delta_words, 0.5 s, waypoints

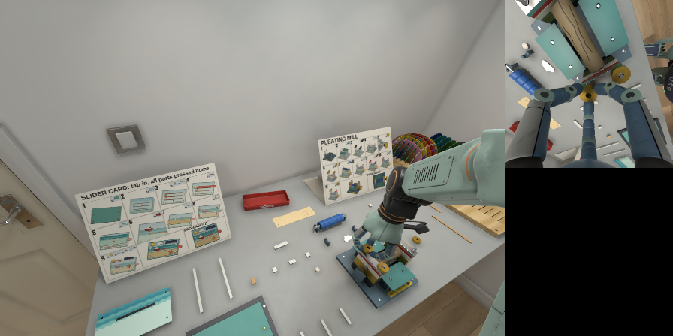R 347 534 313, 0 100 1, -63 0 -78, 21, tips 0 -19 146, 16 9 146, -16 9 146. Base. Camera 668, 0 60 80, 100 0 0

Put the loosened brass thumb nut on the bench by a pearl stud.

R up 6 tipaway 0 close 15t500510496i489491494m512492493 B500500500
